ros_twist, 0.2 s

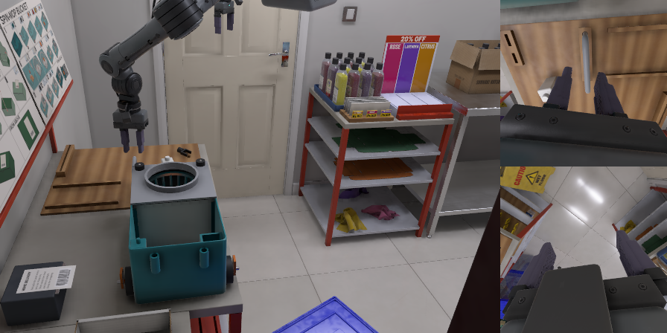R 501 -329 389, 0 0 -100, 0 -100 0, 94. L 307 519 178, -4 4 -100, 90 44 -2, 35. Base. Camera -586 1430 795, 41 -78 -48, -88 -48 4

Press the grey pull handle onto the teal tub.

right_twist: {linear: {x: 0.000, y: 0.000, z: 0.000}, angular: {x: 0.00, y: 0.00, z: 0.00}}
right_gripper: {position: 0.094}
left_twist: {linear: {x: 0.023, y: -0.018, z: -0.016}, angular: {x: 0.01, y: 0.04, z: 0.66}}
left_gripper: {position: 0.035}
cmd_vel: {linear: {x: 0.000, y: 0.000}, angular: {z: 0.00}}
